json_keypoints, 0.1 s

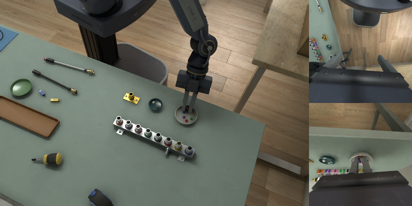R 570 -313 23, 17 -52 -84, 95 33 -1, 12. L 370 -75 334, 0 0 -100, 0 100 0, 110. Camera 724 -766 808, -28 44 -85, 83 56 2
{"right": {"points": [549.4, -251.0, 123.4, 554.6, -318.7, 23.1, 585.1, -308.1, 22.7]}, "left": {"points": [370.0, -75.3, 453.5, 369.8, -10.2, 333.6, 369.8, -140.2, 333.5]}}

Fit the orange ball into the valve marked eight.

{"right": {"points": [550.0, -250.3, 121.7, 555.4, -317.8, 21.4, 585.8, -307.3, 21.1]}, "left": {"points": [369.8, -75.1, 453.6, 369.7, -10.0, 333.7, 369.7, -140.0, 333.6]}}
